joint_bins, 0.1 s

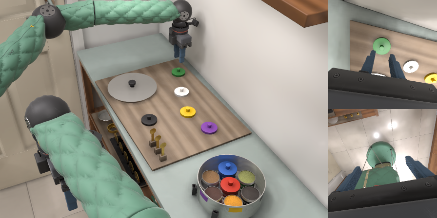R joints 130 45 -87 144 -48 86 -82, 348 -99 261, 0 0 -100, 0 -100 0, 110. L joints 110 41 -120 57 112 -84 11, 988 510 92, 0 0 -100, 1 -100 0, 34. Torso joints 466. Base. Camera 283 -725 975, 35 69 -63, 89 -45 1

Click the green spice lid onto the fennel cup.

128 128 128 128 128 128 128 255 125 129 129 129 127 130 128 79 128 128 128 128
